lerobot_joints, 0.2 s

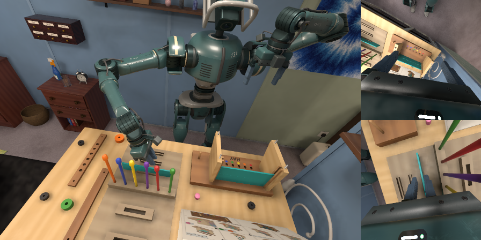R joints 81 69 -89 94 -76 69 -54, 478 -329 127, 11 36 -93, 96 -27 0, 18. L joints 139 31 -101 105 134 -94 72, 341 91 416, 0 0 -100, 0 100 0, 110. Torso joints 505. Base. Camera 858 -318 719, -71 15 -69, 13 99 9
{"right_j1.pos": 80.7, "right_j2.pos": 69.0, "right_j3.pos": -89.0, "right_j4.pos": 93.5, "right_j5.pos": -75.8, "right_j6.pos": 68.6, "right_j7.pos": -54.0, "right_grip.pos": 17, "left_j1.pos": 139.3, "left_j2.pos": 30.6, "left_j3.pos": -101.2, "left_j4.pos": 105.0, "left_j5.pos": 134.1, "left_j6.pos": -94.2, "left_j7.pos": 71.8, "left_grip.pos": 100, "t1.pos": 505.2, "forward.pos": 0.0, "left.pos": 0.0, "turn_left.pos": 0.0}

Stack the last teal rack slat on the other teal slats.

{"right_j1.pos": 79.6, "right_j2.pos": 68.7, "right_j3.pos": -89.3, "right_j4.pos": 93.1, "right_j5.pos": -76.1, "right_j6.pos": 67.3, "right_j7.pos": -54.6, "right_grip.pos": 27, "left_j1.pos": 139.2, "left_j2.pos": 30.6, "left_j3.pos": -101.2, "left_j4.pos": 104.9, "left_j5.pos": 134.1, "left_j6.pos": -94.2, "left_j7.pos": 71.8, "left_grip.pos": 100, "t1.pos": 505.2, "forward.pos": 0.0, "left.pos": -0.2, "turn_left.pos": 0.0}
